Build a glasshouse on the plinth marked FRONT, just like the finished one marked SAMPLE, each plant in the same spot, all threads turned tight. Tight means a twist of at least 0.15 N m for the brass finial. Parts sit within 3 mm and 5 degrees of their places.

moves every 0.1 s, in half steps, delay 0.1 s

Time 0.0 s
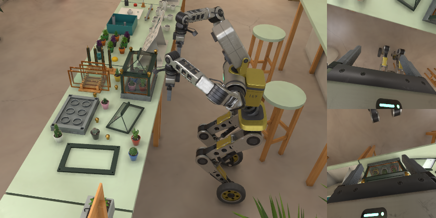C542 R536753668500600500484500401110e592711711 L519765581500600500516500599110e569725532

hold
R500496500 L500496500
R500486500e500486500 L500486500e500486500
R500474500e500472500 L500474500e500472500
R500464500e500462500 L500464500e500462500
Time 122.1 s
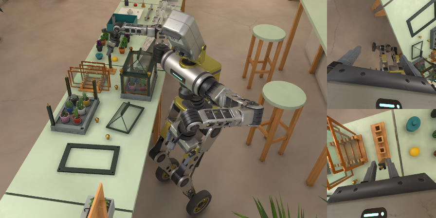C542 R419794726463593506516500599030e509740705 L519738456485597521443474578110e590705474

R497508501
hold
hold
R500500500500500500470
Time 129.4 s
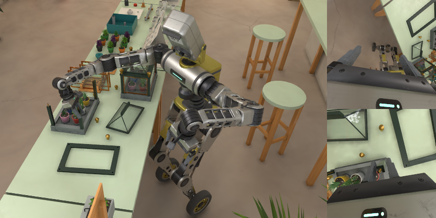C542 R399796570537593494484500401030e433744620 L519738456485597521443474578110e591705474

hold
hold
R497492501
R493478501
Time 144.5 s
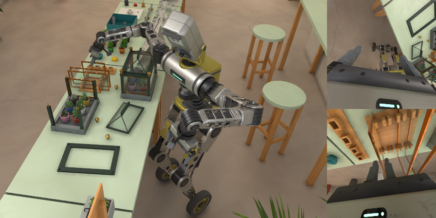C542 R394798700463593508485502401020e486735702 L519738456485597521443474578110e590705475

R495514502
hold
hold
R500500500500500500480
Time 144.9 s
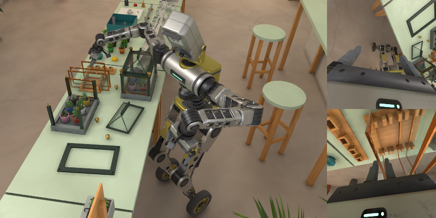C542 R393801700463593508485502401020e484735702 L519738456485597521443474578110e590705475

hold
hold
hold
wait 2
R500492500
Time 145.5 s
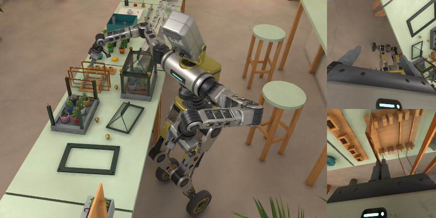C542 R393801700463593508485503401004e484735702 L519738456485597521443474578110e590705475

R500480500
R501462498
R500446496e504504500
R499430490
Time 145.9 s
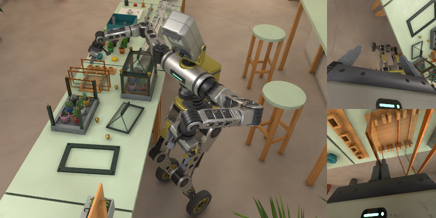C542 R393795700463593508485503401004e485734702 L519738456485597521443474578110e590705475

R496418479
R495410465
R491406451
R489408439e466500488
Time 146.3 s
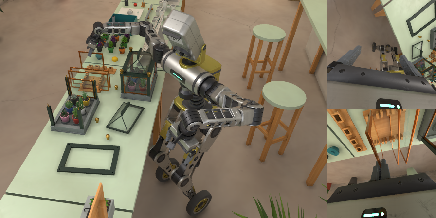C542 R392777694463593508485502401004e484733702 L519738456485597521443474578110e590704475

R488414427
R486426412
R483442401
R482454393
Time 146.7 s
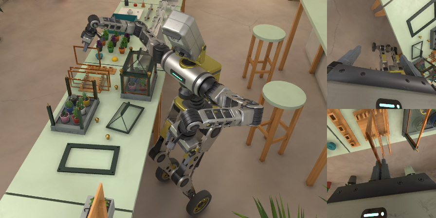C542 R390759677463593508485503401004e475733698 L519738456485597521443474578110e590704475

R482462389
R481466386497500501500
R480468385
R480472385
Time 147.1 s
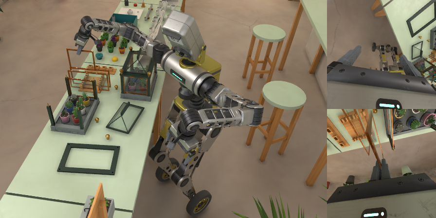C542 R385751653463593507484502401004e460731689 L519738456485597521443474578110e590704475

R481480384e438486431
R482488382
R482494382499502502500
R482500382
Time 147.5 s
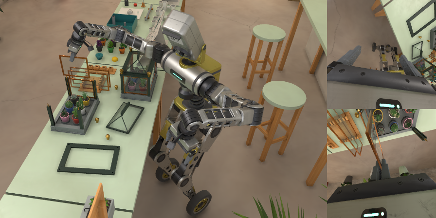C542 R381747627463593507484501401004e446729673 L519738456485597521443474578110e590704475

R482500382
R480500381
R481498379497500501500
R482500382
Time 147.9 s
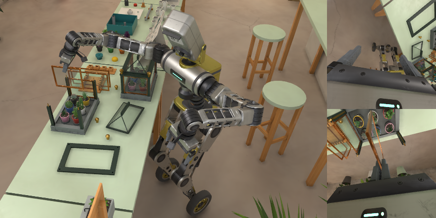C542 R377747601463593507483501401004e436727653 L519738456485597521443474578110e590704475

R482504389
R485512409
R490520432
R492524461
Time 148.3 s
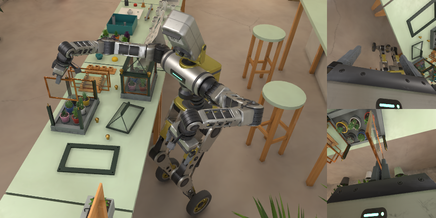C542 R373749578463593507483501401004e432724631 L519738456485597521443474578110e590704475

R496520482
R498510495
hold
hold
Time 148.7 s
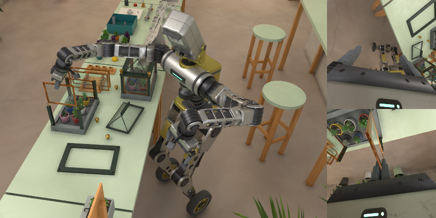C542 R373753575463593506483500401004e432726627 L519738456485597521443474578110e590704475

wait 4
R502502501
R502506501500498500500
R501508503
R499510502
R500510500
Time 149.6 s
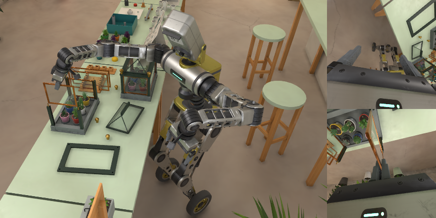C542 R373754575463593506484500401004e432726628 L519738456485597521443474578110e590704475

R501510498
R501510498
R500510500
R500510500
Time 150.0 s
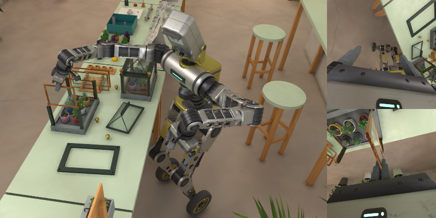C542 R373756575463593506484500401004e432728628 L519738456485597521443474578110e590704475

R500510500
R502510501
R502510501
R500510500
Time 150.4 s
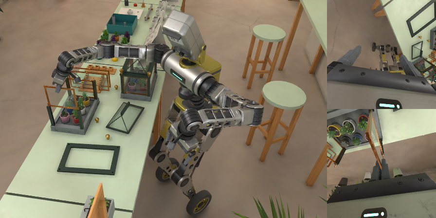C542 R373759575463593506484500401004e432729629 L519738456485597521443474578110e590704475

R500510500
R500510500
R500508500
hold
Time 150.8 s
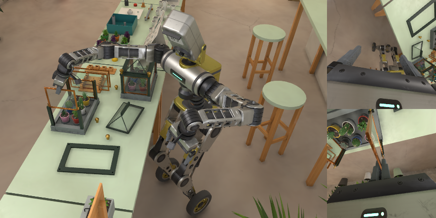C542 R373761575463593506484500401004e432730629 L519738456485597521443474578110e590704475

hold
hold
R500508500
R500522500
R500540500
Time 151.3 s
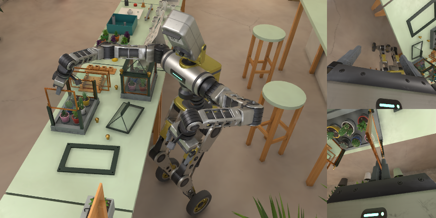C542 R373763575463593506484500401004e432730629 L519738456485597521443474578110e590704475

R500554500
R500564500
R500566500
R502566501
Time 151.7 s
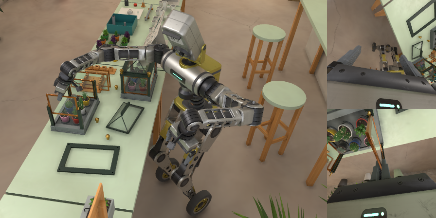C542 R373774575463593506484500401004e432735631 L519738456485597521443474578110e590704475

R502564501
R500558500
R500548500
R500534500
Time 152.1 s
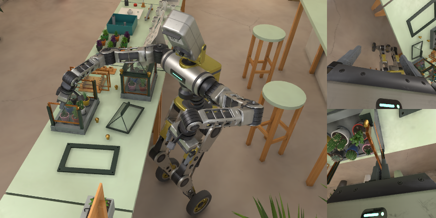C542 R373788575463593506484500401004e432741632 L519738456485597521443474578110e590704475

R500522500
R502512501
R502508501
hold
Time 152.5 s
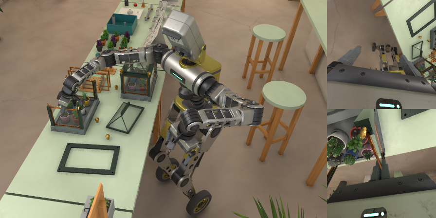C542 R373794575463593506484500401004e433744632 L519738456485597521443474578110e590704475

hold
hold
R500500500500500500500
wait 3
R500500500500500500514
hold
hold
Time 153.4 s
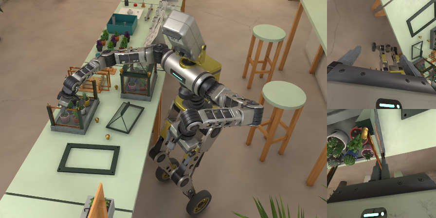C542 R373794575463593506484500401005e433744632 L519738456485597521443474578110e590704475

hold
hold
hold
hold
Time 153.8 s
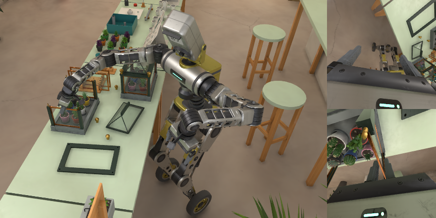C542 R373794575463593506484500401018e433744632 L519738456485597521443474578110e590704475

R503494499
R507484499
R514462499
R522444498
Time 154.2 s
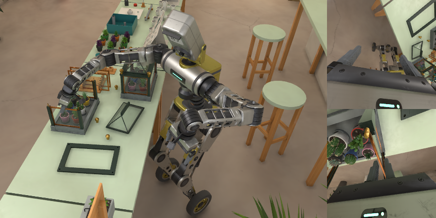C542 R374791575463593506484500401018e433743633 L519738456485597521443474578110e590704475

R526434508499506497500
R528436523500516496500
R536450550498532492500
R543468575495548488500
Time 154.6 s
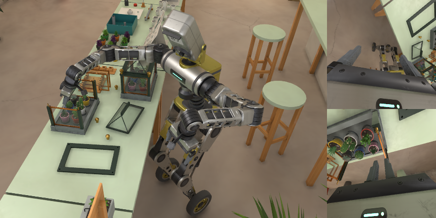C542 R380778578465593508476500403018e432738636 L519738456485597521443474578110e590704475

R551484593492562486500
R560498601490574485500
R564504603487582483500
R562504597484588484500
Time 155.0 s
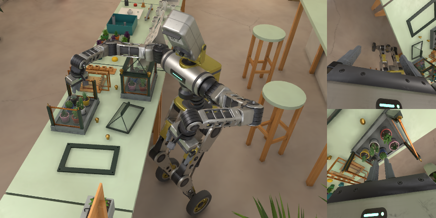C542 R392775598481597515433498426018e435737650 L519738456485597521443474578110e590704475

R557502590480592486500
R551502581478594490500
R537502576478596494500
R525502574478596499500
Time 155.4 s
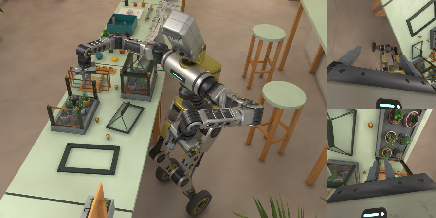C542 R403775617497600506401497486018e443738669 L519738456485597521443474578110e590704475

R511500575477594503500
R497502579477594508500
R484506585480594512500
R477514593482592515500
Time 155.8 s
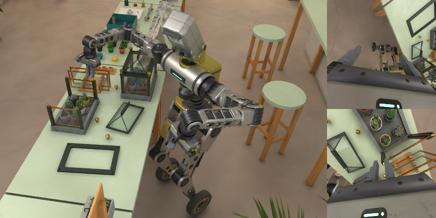C542 R405775634492599493417497556018e458733687 L519738456485597521443474578110e590704475

R473522602486586517500e573472546
R471530608490582517500e562478533
R472534611495578518500e552484525
R478536612497570517500
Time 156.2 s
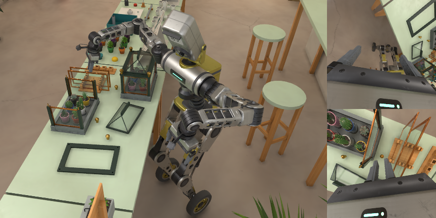C542 R399781657474596494468497595018e473727697 L519738456485597521443474578110e590704475

R482534600497558517500
R490532584499548513500
R495524554501532507500
R497516530503516504500
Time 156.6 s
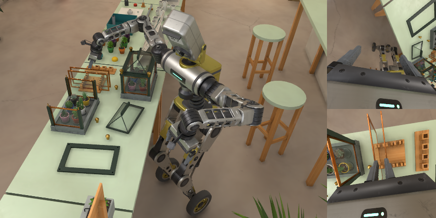C542 R396788677464593506510497599018e481723700 L519738456485597521443474578110e591704475

R498508512502506501500
hold
hold
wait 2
R497512501
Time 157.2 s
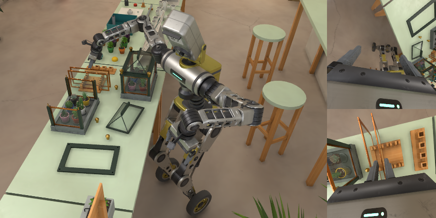C542 R395789680463593508515497599018e481723700 L519738456485597521443474578110e591704475

R492526502
R484542505499500502500
R479548504
R485540503
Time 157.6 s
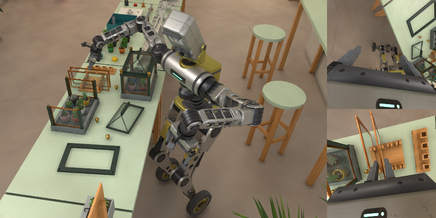C542 R393795680463593508514497599018e479724699 L519738456485597521443474578110e591704475

R492524502
hold
R499502502
R500500500500500500482
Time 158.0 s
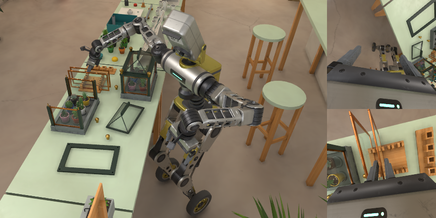C542 R391801680463593508514498599018e476725698 L519738456485597521443474578110e591704475

hold
hold
hold
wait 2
R500492500
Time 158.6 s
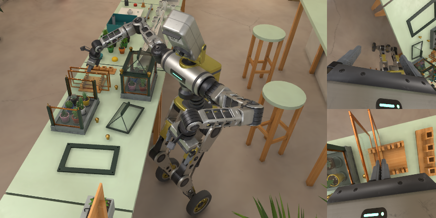C542 R391801681463593508514497599004e476725698 L519738456485597521443474578110e590704475

R500480500
R498462499
R499446497
R499428497e515500506
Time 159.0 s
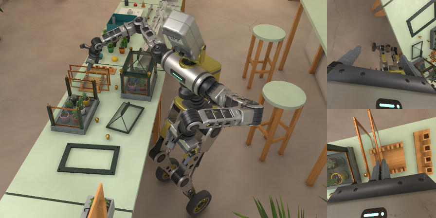C542 R391795680463593508514497599004e477725698 L519738456485597521443474578110e590704475

R501414498
R500402500
R500396500
R498390499
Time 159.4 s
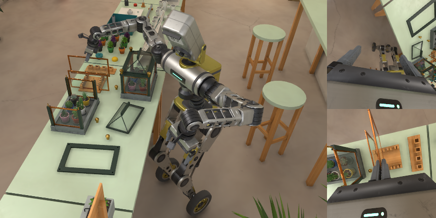C542 R391776680463593508514497599004e480724699 L519738456485597521443474578110e590704475

R499388497e482510495
R501396498e477510492
R500412500
R500440500
